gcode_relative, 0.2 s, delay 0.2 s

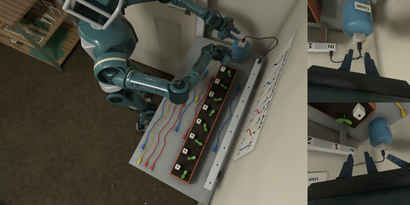R 652 -136 1009, 71 13 -69, -26 96 -9, 30. L 717 8 1004, 74 -20 -64, 43 87 23, 30. Base. Camera 270 -756 2026, -7 40 -92, 98 -13 -13

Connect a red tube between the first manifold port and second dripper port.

T1 G91 G1 X-38.1 Y-0.8 Z-1.3 A-3.4 B4.7 C2.5 S26.4
T2 G91 G1 X-13.7 Y0.2 Z-0.3 A5.8 B3.3 C-4.6 S26.4
